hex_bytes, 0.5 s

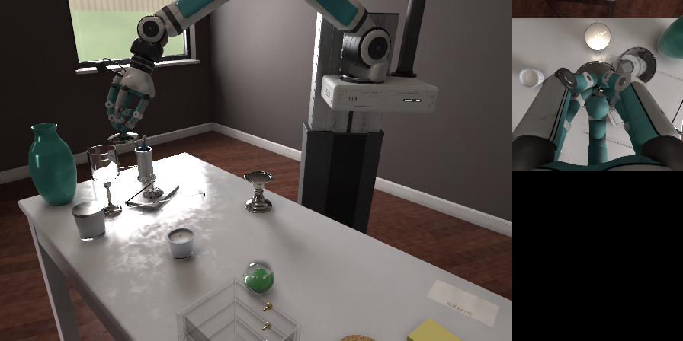R -344 279 903, -32 88 -34, 8 38 92, 17, tips 0 -14 147, 11 -3 147, 8 12 151, 12 -17 94, -13 -5 151. Camera 564, 1 41 91, 100 -3 0

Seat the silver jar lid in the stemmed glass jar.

9018D08187A686F8EFFCE800800800800800800800800800800800800800800800
